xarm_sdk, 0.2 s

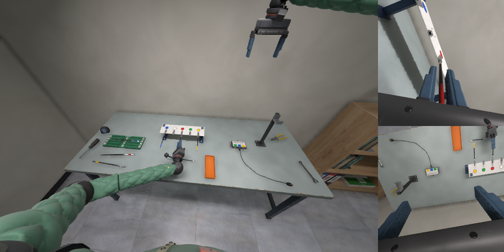R 800 -298 741, 0 0 -100, 0 100 0, 110. L 792 106 120, 100 1 4, -3 -53 85, 16. Camera 149 2 880, 74 3 -67, 4 -100 0
right.set_servo_cartesian([799.9, -298.2, 740.9, 180.0, -0.1, 179.9])
right.set_gripper_position(850)
left.set_servo_cartesian([792.0, 105.5, 120.5, 87.1, -32.1, 92.2])
left.set_gripper_position(126)

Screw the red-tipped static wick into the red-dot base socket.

right.set_servo_cartesian([800.3, -298.1, 740.9, 180.0, -0.1, 180.0])
left.set_servo_cartesian([791.9, 106.4, 119.6, 89.9, -3.1, 91.4])
